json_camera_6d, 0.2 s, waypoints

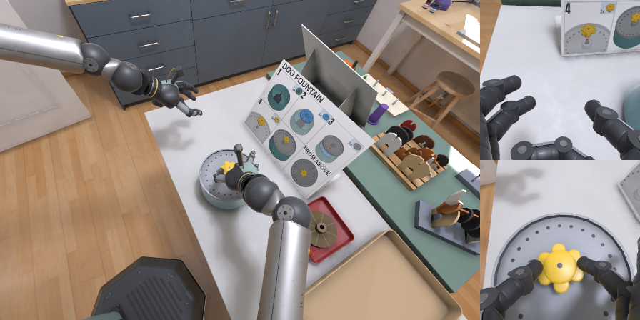R -31 27 686, -34 -21 92, 91 -31 27, 37, tips 0 -28 144, 23 87 141, 0 26 147, -23 89 140. L -158 -194 764, 62 12 77, 39 81 -44, 54, tips 0 37 145, 23 -49 147, 0 -35 147, -23 22 97. Camera 1522, 9 -51 -86
{"right": {"position": [-0.031, 0.027, 0.686], "rotation": [-0.224, -0.929, -0.294, 0.913, -0.306, 0.270], "gripper": 0.037, "thumb": [0.000, -0.028, 0.144], "index": [0.023, 0.087, 0.141], "middle": [0.000, 0.026, 0.147], "ring": [-0.023, 0.089, 0.140]}, "left": {"position": [-0.158, -0.194, 0.764], "rotation": [0.678, -0.574, -0.459, 0.391, 0.810, -0.436], "gripper": 0.054, "thumb": [0.000, 0.037, 0.145], "index": [0.023, -0.049, 0.147], "middle": [0.000, -0.035, 0.147], "ring": [-0.023, 0.022, 0.097]}}

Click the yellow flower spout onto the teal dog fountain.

{"right": {"position": [-0.031, 0.027, 0.684], "rotation": [-0.223, -0.929, -0.296, 0.913, -0.306, 0.271], "gripper": 0.037, "thumb": [0.000, -0.027, 0.144], "index": [0.023, 0.087, 0.141], "middle": [0.000, 0.027, 0.146], "ring": [-0.023, 0.090, 0.140]}, "left": {"position": [-0.159, -0.193, 0.763], "rotation": [0.678, -0.574, -0.459, 0.391, 0.810, -0.436], "gripper": 0.053, "thumb": [0.000, 0.037, 0.145], "index": [0.023, -0.049, 0.147], "middle": [0.000, -0.035, 0.147], "ring": [-0.023, 0.022, 0.097]}}
